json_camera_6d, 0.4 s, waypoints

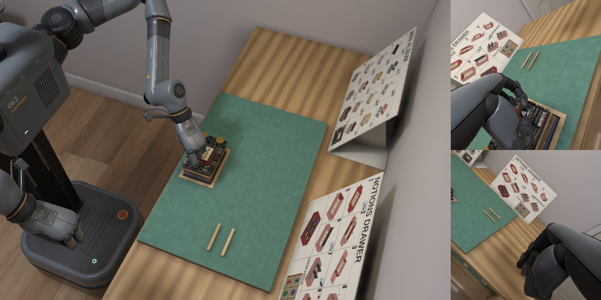R -348 194 993, -1 59 81, 98 18 -12, 0, tips 23 44 80, 23 47 124, 6 44 75, -13 41 66. L -103 25 1357, 4 59 81, -57 -65 50, 5, tips 17 -31 107, 25 -60 109, 6 -45 63, -14 -43 56. Base. Camera 1205, 0 -59 -81
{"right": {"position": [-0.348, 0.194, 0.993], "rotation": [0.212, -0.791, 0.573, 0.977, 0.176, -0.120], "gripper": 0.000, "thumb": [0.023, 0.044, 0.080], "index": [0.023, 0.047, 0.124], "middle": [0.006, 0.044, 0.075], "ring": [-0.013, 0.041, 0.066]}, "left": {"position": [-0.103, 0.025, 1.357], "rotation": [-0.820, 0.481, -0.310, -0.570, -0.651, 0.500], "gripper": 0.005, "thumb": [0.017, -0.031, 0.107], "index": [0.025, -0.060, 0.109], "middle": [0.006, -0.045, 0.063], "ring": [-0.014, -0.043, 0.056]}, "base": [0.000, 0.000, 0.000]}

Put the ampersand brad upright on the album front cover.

{"right": {"position": [-0.348, 0.193, 0.994], "rotation": [0.212, -0.791, 0.574, 0.977, 0.175, -0.120], "gripper": 0.000, "thumb": [0.023, 0.045, 0.080], "index": [0.023, 0.046, 0.124], "middle": [0.006, 0.044, 0.075], "ring": [-0.013, 0.041, 0.066]}, "left": {"position": [-0.105, 0.033, 1.367], "rotation": [-0.795, 0.533, -0.288, -0.597, -0.606, 0.526], "gripper": 0.000, "thumb": [0.018, -0.037, 0.105], "index": [0.025, -0.054, 0.106], "middle": [0.006, -0.045, 0.063], "ring": [-0.013, -0.043, 0.056]}, "base": [0.000, 0.000, 0.000]}
